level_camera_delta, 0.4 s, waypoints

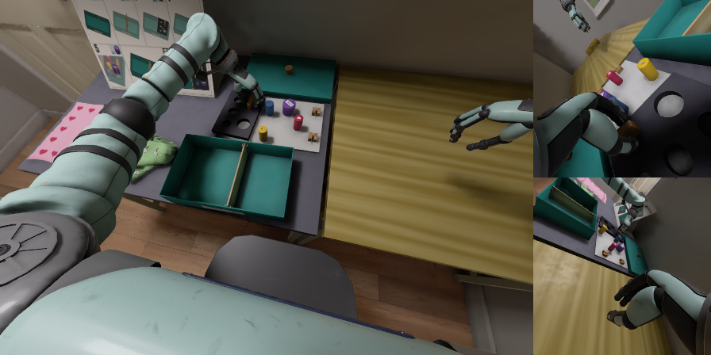R 384 317 210, 0 100 0, -67 0 74, 18, tips 13 25 105, 18 55 105, 4 55 106. L -78 438 469, 0 100 0, -96 0 29, 30, tips 12 -18 104, 18 -61 105, 4 -61 105. Base. Head 13 54. Camera 489, -4 91 40, 100 5 0

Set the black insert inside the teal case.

R500500500500500500501t500499500i500500500m500500500 L500502499500500500479t502485499i500509501m500511501 B499501500
